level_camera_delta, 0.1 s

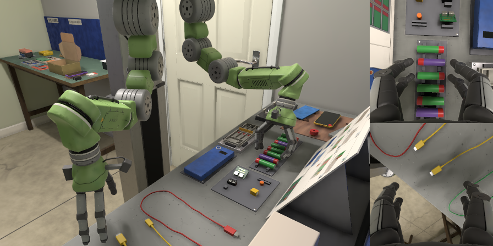R -210 454 473, 4 100 0, 10 0 -100, 126, tips 18 -74 147, 18 74 147, -18 74 147, -18 -74 147. L 283 491 783, -26 92 -30, -76 -1 65, 74, tips 18 45 147, 18 -44 147, -18 -44 147, -18 45 147. Base. Camera 537, -1 44 90, 100 3 0

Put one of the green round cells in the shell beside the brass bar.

R500500500500500500500 L500509500500500500500t500499500i500500500m500500500r500500500 B500500500
